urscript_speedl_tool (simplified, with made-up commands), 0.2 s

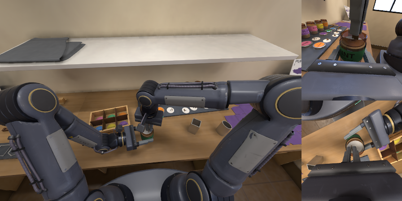R -8 468 262, -1 100 -1, -98 -1 21, 7. L -10 532 267, 95 14 28, 28 -1 -96, 66. Base. Head -8 46. Camera 635, 0 73 69, 100 0 0

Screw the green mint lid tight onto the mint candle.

right: speedl(in_tool([-0.055, -0.029, -0.075, 0.05, 0.00, 0.04]), a=5)
right: rq_move(236)
left: speedl(in_tool([0.000, 0.000, 0.000, 0.00, 0.00, 0.00]), a=5)
left: rq_move(125)
set_base([0.000, 0.000, 0.00])
set_head([0.00, 0.00])
